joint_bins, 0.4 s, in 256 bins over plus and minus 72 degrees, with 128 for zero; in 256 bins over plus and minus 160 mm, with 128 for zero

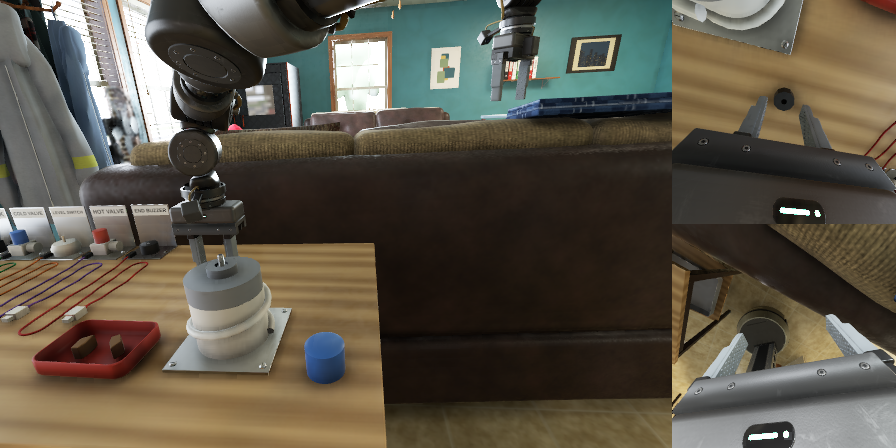R joints 139 39 -131 109 -72 32 152, 487 -335 316, 0 0 -100, 0 -100 0, 110. L joints 89 20 -116 44 -70 18 73, 665 331 46, 0 1 -100, 70 71 0, 46. Torso joints 689. Camera 105 500 311, 74 -59 -33, -64 -77 -5

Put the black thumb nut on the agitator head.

128 128 128 128 128 128 128 255 123 126 127 122 131 129 126 106 128
